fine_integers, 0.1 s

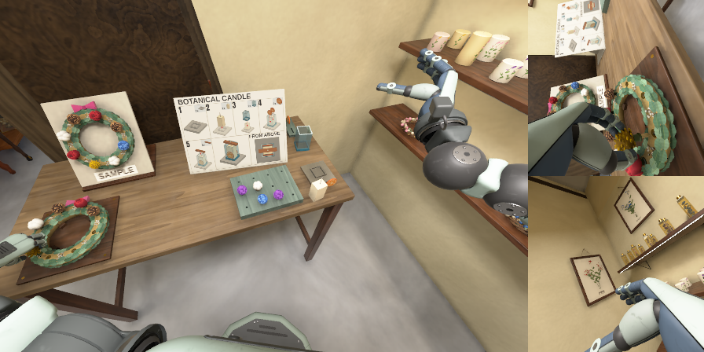R 554 -205 498, 80 60 0, 55 -74 39, 81, tips 13 -10 103, 18 89 104, 3 90 105, -11 90 102. L 256 672 100, 21 49 -85, -92 39 0, 29, tips 13 -17 104, 20 -59 105, 5 -60 105, -8 -36 47. Base. Camera 129 10 674, 63 7 -77, 11 -99 0
55372,-20495,49817,-18290,-10403,-20961,8060,1252,-1034,10330,1776,8898,10428,330,8962,10528,-1056,8989,10218,25636,67220,9998,-14569,22024,4161,2947,1314,-1712,10432,1962,-5873,10514,500,-5965,10513,-845,-3644,4682,0,0,0

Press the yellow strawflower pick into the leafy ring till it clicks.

55356,-20474,49828,-18277,-10394,-20973,8060,1251,-1032,10330,1776,8896,10428,329,8961,10529,-1056,8988,10219,25588,67200,9911,-14564,22025,4163,1406,1354,-2981,10212,1900,-5182,10442,489,-5414,10395,-843,-3648,4674,1,-1,1
